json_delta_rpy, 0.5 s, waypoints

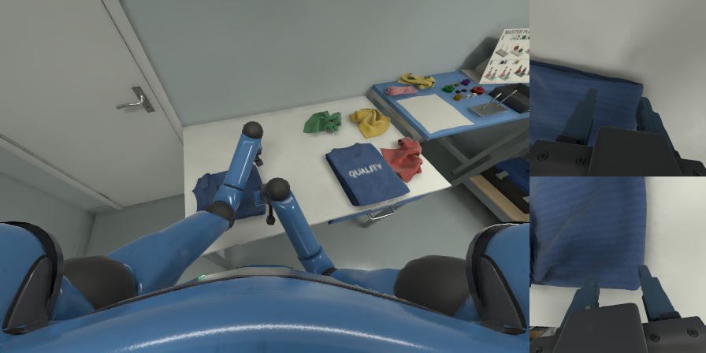R 416 20 895, 27 26 -92, 31 -93 -17, 52. L 630 80 902, 20 17 -97, 28 -95 -11, 52. Base. Head 0 57. Camera 100 -1 1572, 54 0 -84, 0 -100 0

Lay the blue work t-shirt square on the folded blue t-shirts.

{"right": {"position": {"x": 7.2, "y": -15.3, "z": -36.0}, "rotation": {"roll": -0.8, "pitch": 4.7, "yaw": 0.2}}, "left": {"position": {"x": 4.9, "y": -29.8, "z": -43.6}, "rotation": {"roll": 3.8, "pitch": 2.6, "yaw": 1.4}}, "base": {"forward": -0.1, "left": 0.2, "turn_left": 0.0}, "head": {"pan": 0.2, "tilt": 0.0}}
